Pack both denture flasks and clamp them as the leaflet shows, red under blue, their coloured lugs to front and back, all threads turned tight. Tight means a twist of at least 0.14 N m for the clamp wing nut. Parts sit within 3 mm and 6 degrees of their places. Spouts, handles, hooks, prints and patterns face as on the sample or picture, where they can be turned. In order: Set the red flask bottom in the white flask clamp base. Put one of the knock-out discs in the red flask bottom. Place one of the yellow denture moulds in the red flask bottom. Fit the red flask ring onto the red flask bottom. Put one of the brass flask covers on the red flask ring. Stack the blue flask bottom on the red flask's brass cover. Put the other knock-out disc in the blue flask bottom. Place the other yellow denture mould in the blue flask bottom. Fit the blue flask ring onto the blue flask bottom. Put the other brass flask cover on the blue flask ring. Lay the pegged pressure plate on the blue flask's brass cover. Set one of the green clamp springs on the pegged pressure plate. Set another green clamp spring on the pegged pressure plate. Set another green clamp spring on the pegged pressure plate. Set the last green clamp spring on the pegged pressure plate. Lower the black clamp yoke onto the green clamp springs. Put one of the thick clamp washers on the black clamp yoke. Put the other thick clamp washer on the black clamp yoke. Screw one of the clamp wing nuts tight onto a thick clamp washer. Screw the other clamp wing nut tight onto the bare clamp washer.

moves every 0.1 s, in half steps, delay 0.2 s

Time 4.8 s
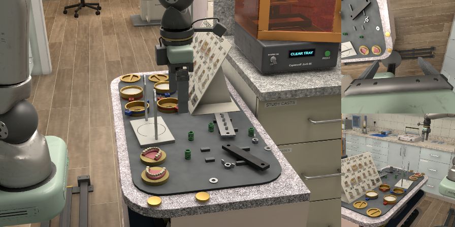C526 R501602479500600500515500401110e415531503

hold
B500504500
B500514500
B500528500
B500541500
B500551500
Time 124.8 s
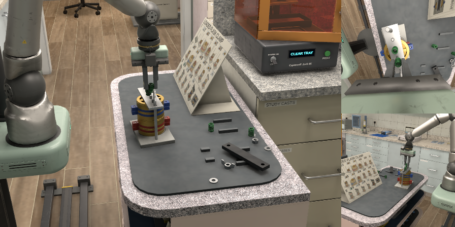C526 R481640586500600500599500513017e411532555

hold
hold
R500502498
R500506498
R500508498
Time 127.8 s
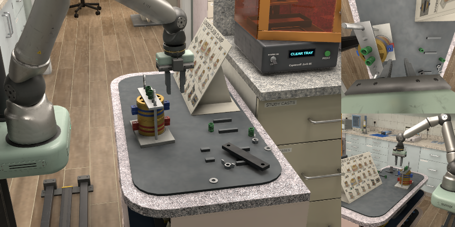C526 R505647589499600500597501525032e439546544

R584554507500488498500
R578556507500488498500
R566554507500490498503
R544544504500494498500
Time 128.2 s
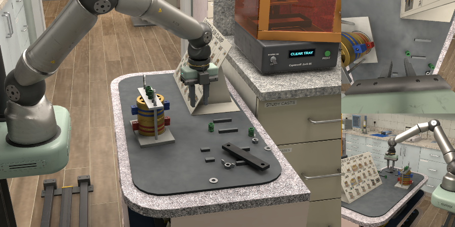C526 R523660590500600500594500533032e457560544

R520530503500496498500e522528497
R506514500e510514494
hold
R500500500500500500500
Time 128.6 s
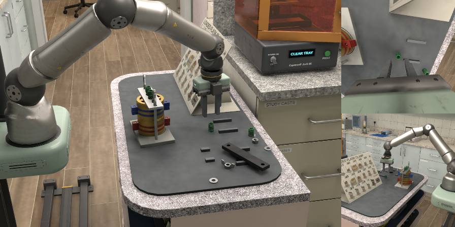C526 R529667591500600500593500536035e463567544

hold
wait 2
R500510500
R498524500
R498538500
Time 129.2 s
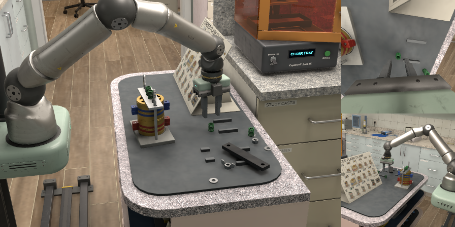C526 R529667591500600500593500536035e464567545

R500546500
R500540502
R500526502
R500512500
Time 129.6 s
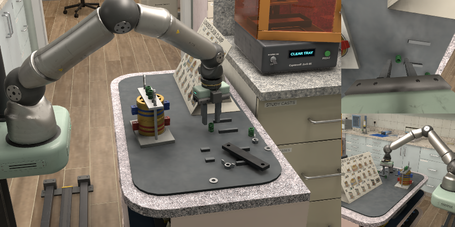C526 R529676591500600500593500536035e467571545

hold
hold
R500500500500500500474
hold
hold
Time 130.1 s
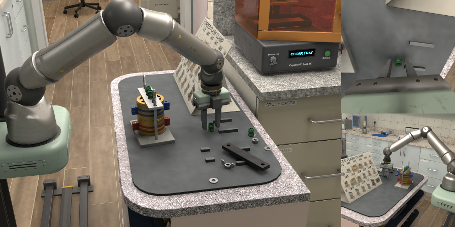C526 R529678591500600500593500536035e467572545

hold
hold
hold
R498482500
R496462500
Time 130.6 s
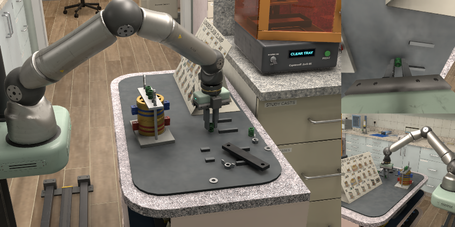C526 R529678591500600500593500536018e467572545

R480440503
R460424508
R435420514
R421428515
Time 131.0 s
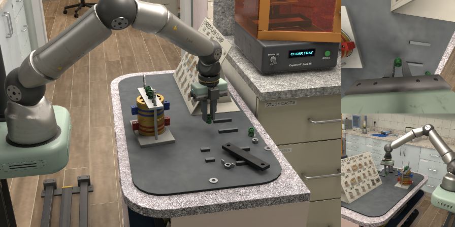C526 R524666592501600500593500536018e460563545

R415436517
R411440517e426442501
R409440519
R409440517
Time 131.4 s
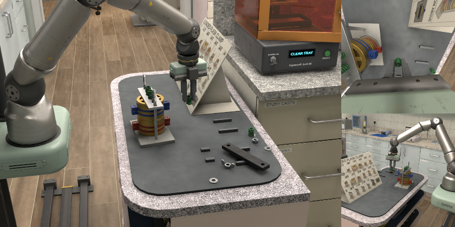C526 R506651595501600500593499536018e444548545

R409440519
R411446519
R421468517
R435490514
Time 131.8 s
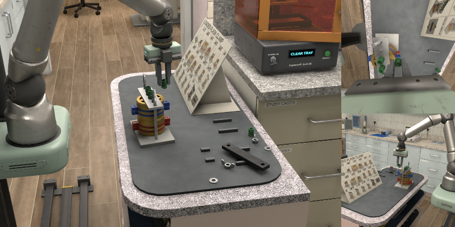C526 R486638599501600500593499536018e423536551

R462510507
R482524503
R496520502
hold
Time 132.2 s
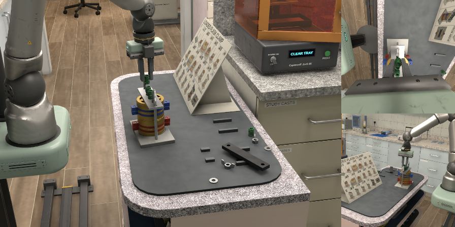C526 R477639601500600500593500536018e415533555

hold
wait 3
R500504500
R500506500
R500508500
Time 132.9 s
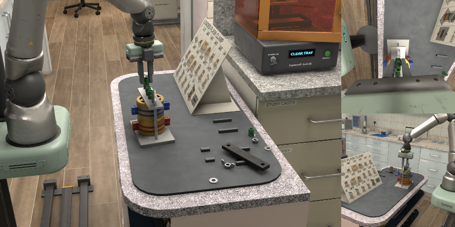C526 R477640601500600500593500536018e416534554

R500508500
R500510500
R500510500
R500508500
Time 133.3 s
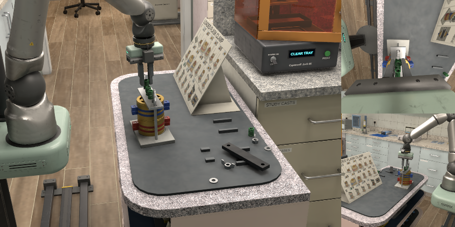C526 R477642601500600500593500536018e417534554

R500508500
R500508500
R500508500
hold
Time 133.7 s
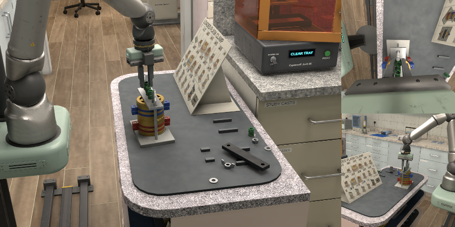C526 R477644601500600500593500536018e419535553

hold
R500500500502500500510
R500500500502500500509
R500502500500500500500
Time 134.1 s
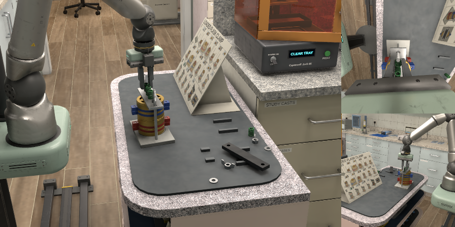C526 R477645601500600500593500536028e419535553

hold
R500500500
hold
hold
R500484500
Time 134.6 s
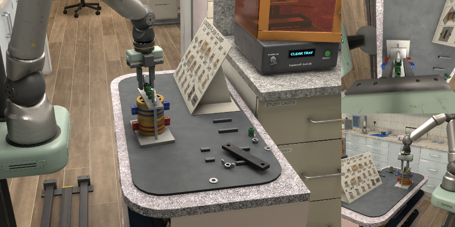C526 R476645601500600500593500536027e419535553

R502468500
R512460498500502500500
R528462493500504500500
R553480486500506500500
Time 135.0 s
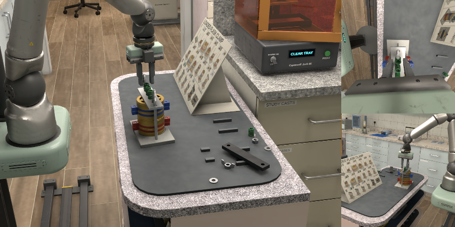C526 R478639601500600500593500536027e415534554

R577500481500506500500
R591518479500506500500e590540459
R593528478500508500503
R593532478500510500500
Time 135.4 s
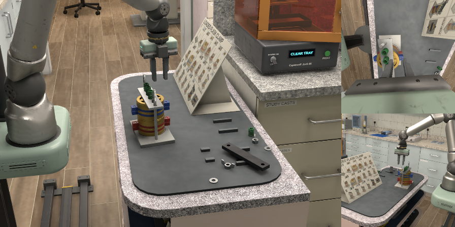C526 R493638597500600500595500532027e428539548

R593534478500508500504
R593534478500508498500
R593534478500508498500
R593534480498508498500
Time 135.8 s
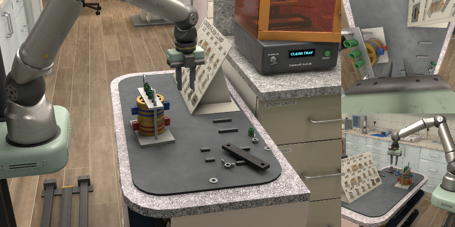C526 R514645592499600501597500525031e446550544

R593534480498508498504
R591534479500508498500
R593534478500508498500
R593534478500508498500
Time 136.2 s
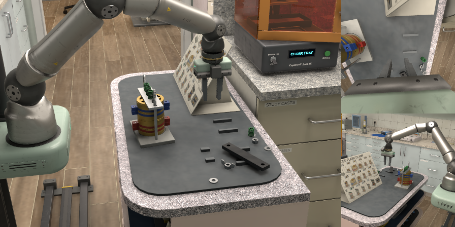C526 R534653588500600500598500519035e461563545

R591534479500508500500e558580512
R585536481500508500500
R575538483500506498500
R548534490500504498500
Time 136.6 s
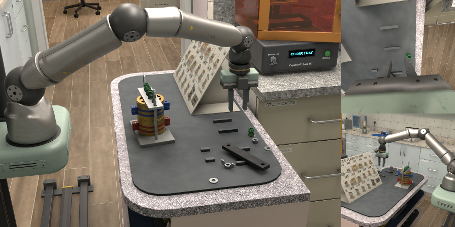C526 R554661583499600500599501513035e474581549

R524526495
R508514498
R502504500
hold
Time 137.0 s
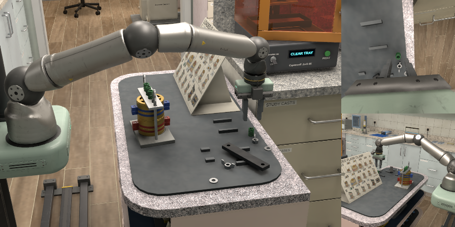C526 R561667582500600500599500511035e478589552

R500500500
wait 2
R500510500
R498524500
R498538500
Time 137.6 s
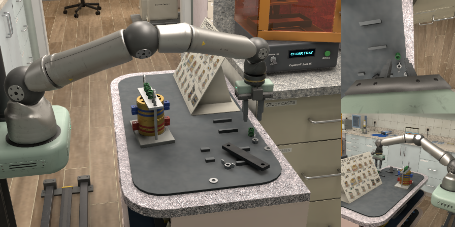C526 R561668582500600500599500511035e478589552

R500546500
R500540500
R500528500
hold
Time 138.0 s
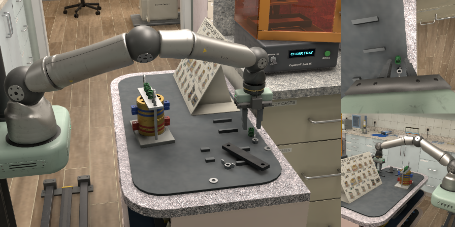C526 R561676582500600500599500511035e479593552

R500504502
R500500502500500500475
hold
hold
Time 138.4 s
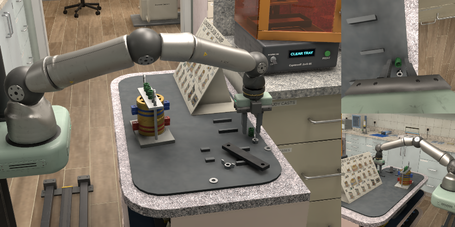C526 R561678582500600500599500511023e480594552

hold
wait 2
R500482500
R498462500
R488436500
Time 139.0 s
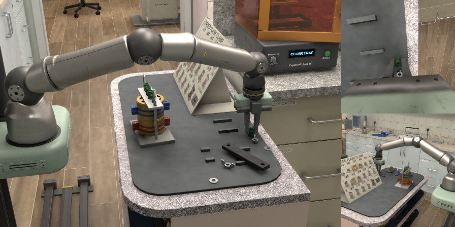C526 R561677582500600500599500511018e480593552

R476420501
R454416504e461428478
R432428505e449418470
R416444507e439414472
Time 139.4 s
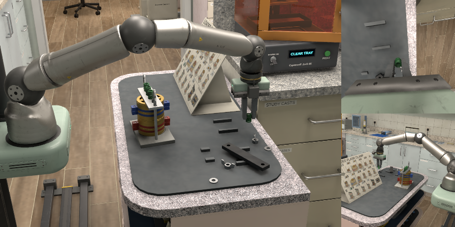C526 R555661582500600500599500511018e474581549

R406458510e435418475
R400468508e431424479
R398472508
R396474506
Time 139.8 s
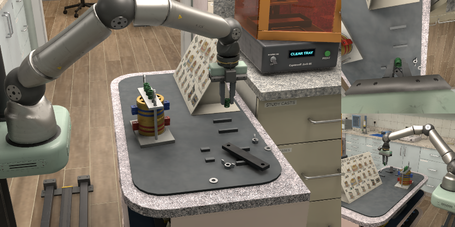C526 R535651584501600500599499511018e459562544

R396474506
R398472502
R398472498
R398472492
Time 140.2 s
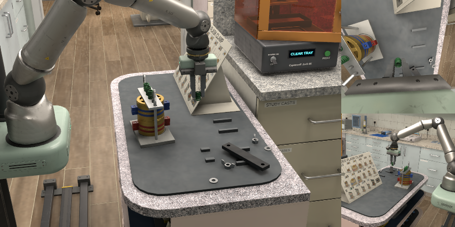C526 R512645584500600500599500511018e442547543

R400474488e399450518
R407478482e399456526
R419484479e406462538
R447498484e439478532
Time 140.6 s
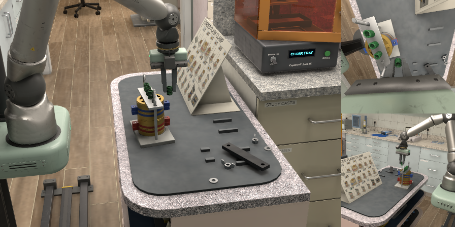C526 R490639581500600500599500511018e419536548

R472510491e475492515
R490510496e494498502
hold
R500502500
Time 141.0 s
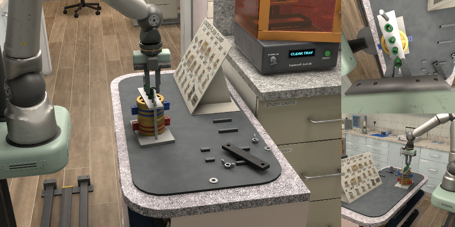C526 R483640579500600500599500511018e411533552

hold
hold
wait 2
R502504500
R502508500
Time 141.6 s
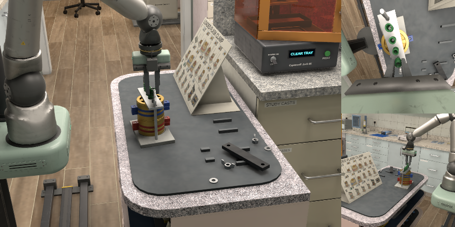C526 R483640579500600500599500511018e411533552

R500510498
R500508500
R500508500
R500508500
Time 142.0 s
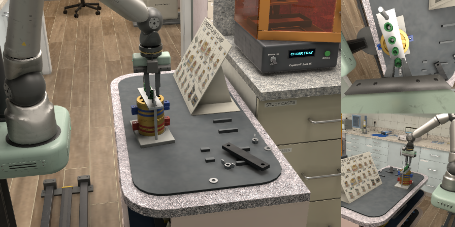C526 R483642579500600500599500511018e413533551

R500508500
R500508500
R500508500
R500506500
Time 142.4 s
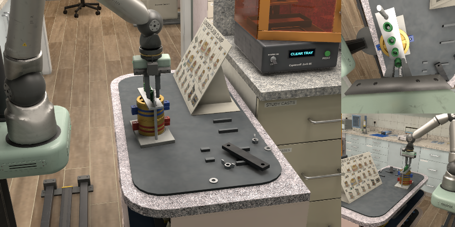C526 R483644579500600500599500511018e414534550

hold
hold
hold
R500500500500502500510
R500500500500502500509
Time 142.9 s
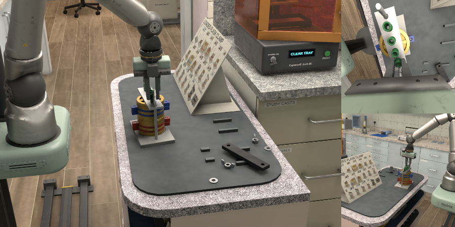C526 R483645579500600500599500511018e415534549

hold
hold
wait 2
R500484500
R502470502500498500500
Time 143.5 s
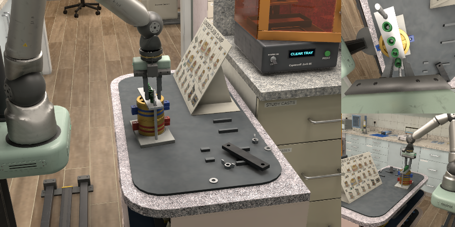C526 R483645579500600500599500510027e415534549

R514466505500496500500
R530474509500492500500
R555492514500488500500
R579514515500484500500
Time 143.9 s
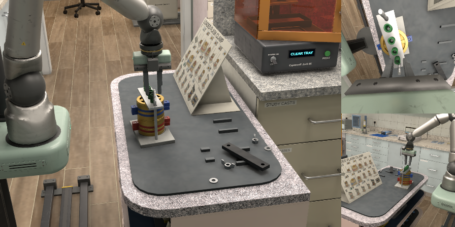C526 R485639580500600500599500512027e414534550

R592528502500482500500
R593530484500482498507
R591530463500482498500
R588530451500482500513
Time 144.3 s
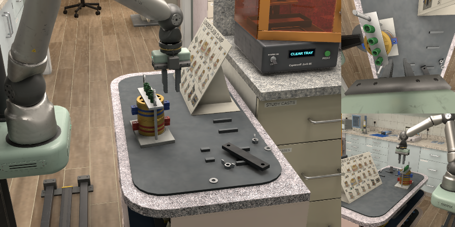C526 R502642581500600500597500525027e434543541

R582530443500482500500
R578528439500480498507e554556460
R577528433500480498500
R575528431500482498500
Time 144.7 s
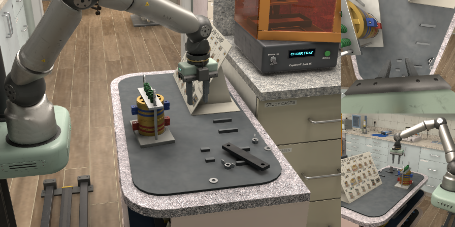C526 R521648570499600500592501538047e448556533

R573532435500482498500
R569538435500482500500
R560548442500482500500
R548554456500484498500
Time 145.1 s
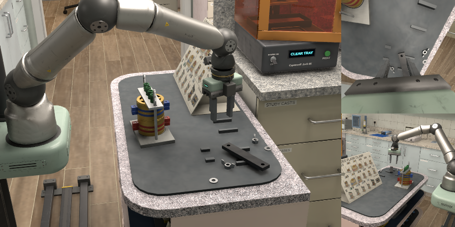C526 R538655556500600500586500551047e459569527

R529548475498490498500
R512536490498494498500
R502518498
hold
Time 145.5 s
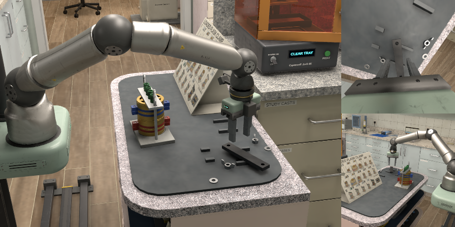C526 R547666548500600500580500560047e465579525

R500500500500500500500
hold
hold
hold
